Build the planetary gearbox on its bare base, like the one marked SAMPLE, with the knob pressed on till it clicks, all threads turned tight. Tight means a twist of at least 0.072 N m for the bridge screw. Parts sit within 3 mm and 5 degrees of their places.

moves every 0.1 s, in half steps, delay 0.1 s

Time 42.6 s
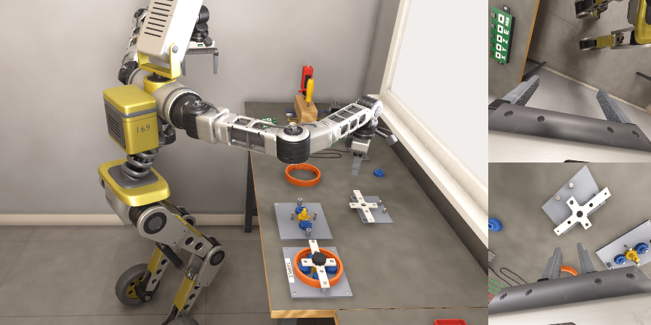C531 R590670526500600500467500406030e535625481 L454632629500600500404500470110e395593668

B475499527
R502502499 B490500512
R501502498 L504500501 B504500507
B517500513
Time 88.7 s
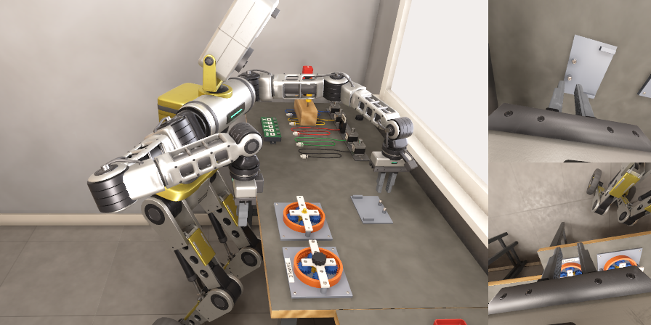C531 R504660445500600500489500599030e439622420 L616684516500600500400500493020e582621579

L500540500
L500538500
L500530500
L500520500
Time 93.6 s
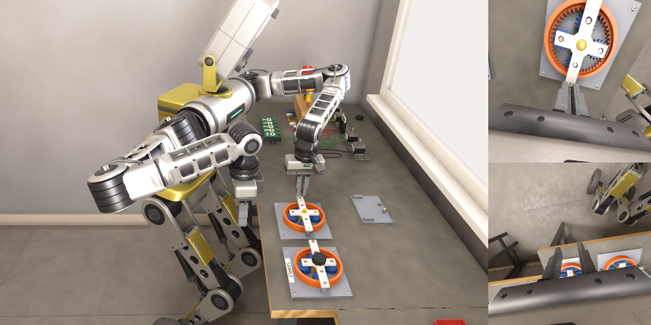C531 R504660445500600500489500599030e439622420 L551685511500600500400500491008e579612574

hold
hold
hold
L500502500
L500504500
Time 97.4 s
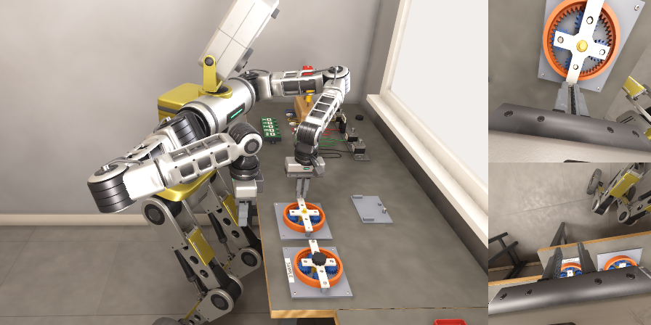C531 R504660445500600500489500599030e439622420 L551687510500600500400500491008e580614574

hold
hold
hold
L500490500
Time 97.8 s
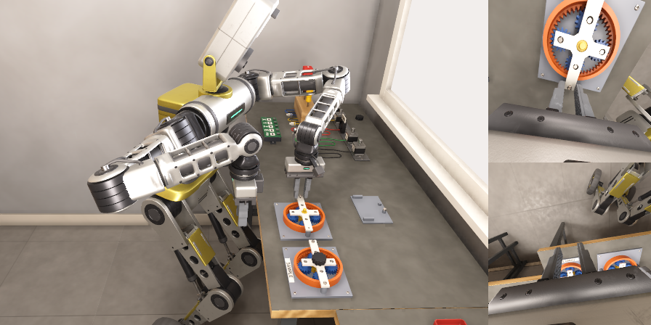C531 R504660445500600500489500599030e439622420 L551687510500600500400500491020e580614574

L500474500
L516464499
L543466498
L569474495500498500500
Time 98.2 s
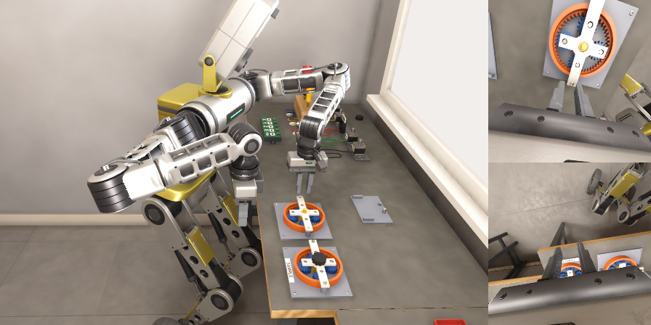C531 R504660445500600500489500599030e439622420 L555680510500600500400500491020e580611577

L590482493
L600488492
L604494493500498500500
L604498493
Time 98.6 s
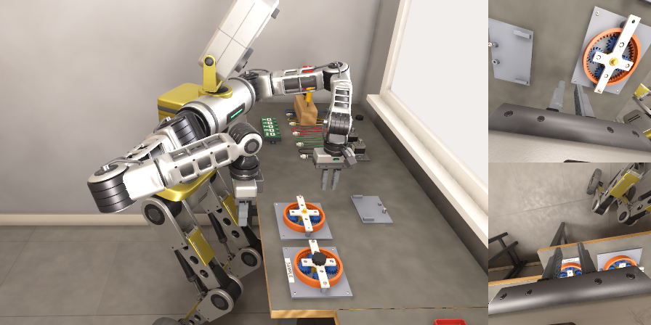C531 R504660445500600500489500599030e439622420 L577678509499600500401499489020e581613580

L604500493
L602502494499498498500
L602502494
L600508492
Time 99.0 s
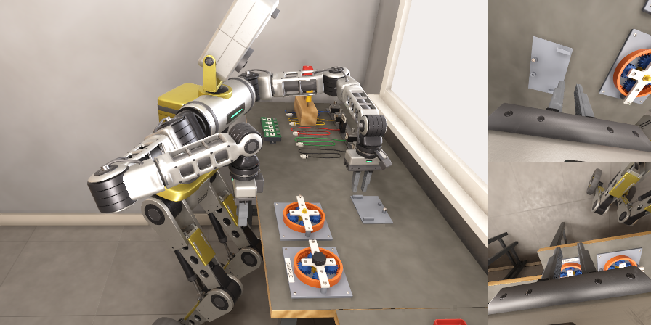C531 R504660445500600500489500599030e439622420 L600678507499600500401499488020e581617577

L595514491
L575518493501498498500
L546522495
L524520497
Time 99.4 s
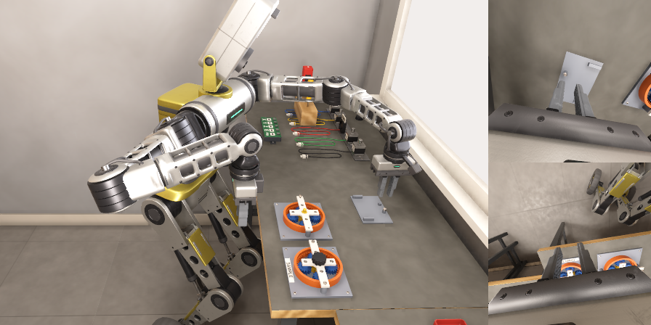C531 R504660445500600500489500599030e439622420 L616682506499600501401499487020e579622568

hold
hold
hold
hold
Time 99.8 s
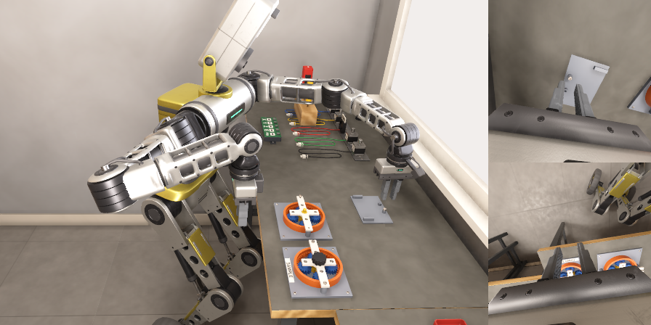C531 R504660445500600500489500599030e439622420 L617683506500600500401500487020e579622567

L499516498
L499534498498500501500
L498540499
L500536500
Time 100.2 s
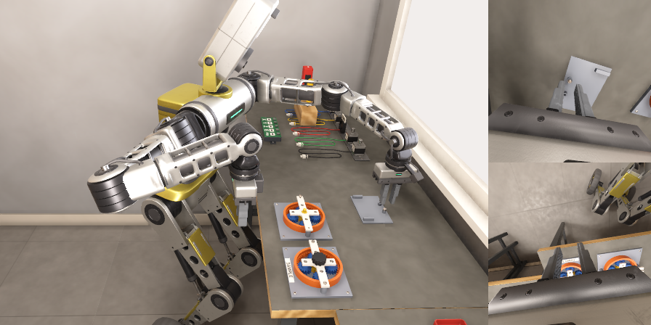C531 R504660445500600500489500599030e439622420 L617689506500600500401500487020e579625567

L500530500
L499520498
L499510498
hold
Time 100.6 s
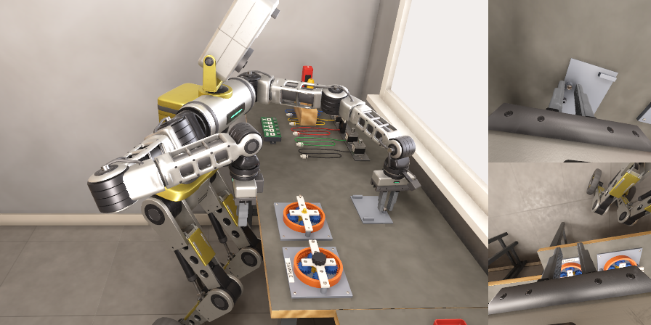C531 R504660445500600500489500599030e439622420 L617693506500600500401500487020e579628566

hold
L500500500500500500480
hold
hold
hold
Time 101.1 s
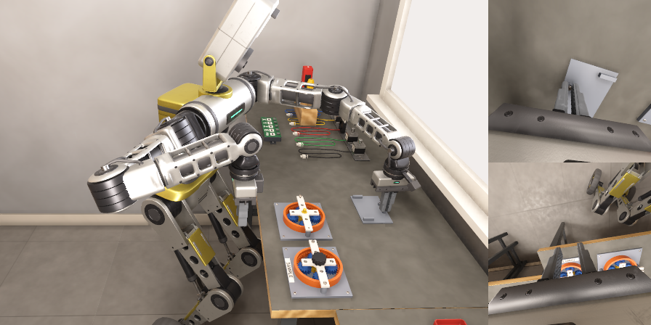C531 R504660445500600500489500599030e439622420 L617694506500600500401500487008e579628566

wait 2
L500482500
L496466499
L476460490
L454464478
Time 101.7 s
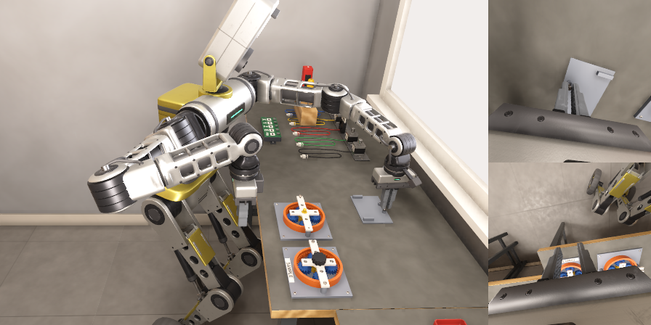C531 R504660445500600500489500599030e439622420 L616689505500600500401500487008e579625567

L434470467500502500500e496468495
L419478459e493470490
L413484456501502502500e491480482
L411488457501502502500e490488478
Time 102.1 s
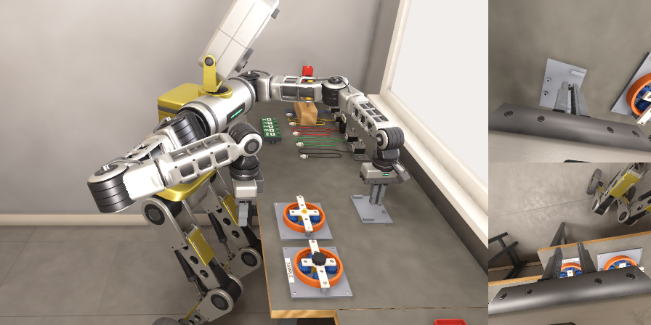C531 R504660445500600500489500599030e439622420 L600683497500600500401500488008e578619565

L413488456500502500500
L413490456500502500500
L410494455501502502500
L413496456501502502500
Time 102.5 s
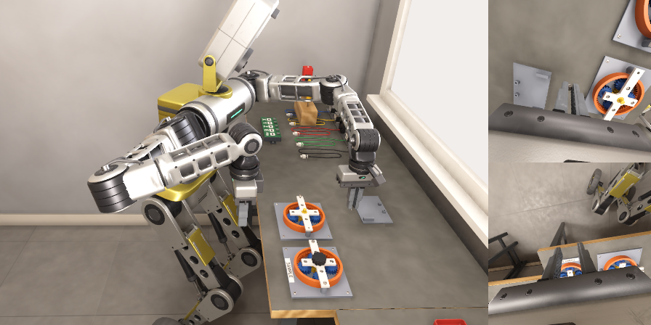C531 R504660445500600500489500599030e439622420 L581680488500600500401500490008e574617558

L413496456500502500500
L413500456500502500500
L420506460498502501500
L434512465498502501500
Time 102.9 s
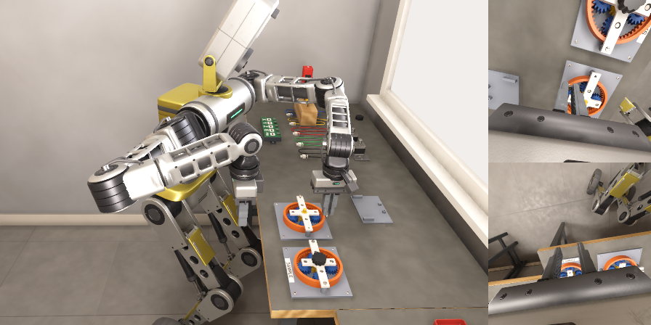C531 R504660445500600500489500599030e439622420 L561680478500600500400500491008e568616548

L456518477
L480522489
L493514498
hold
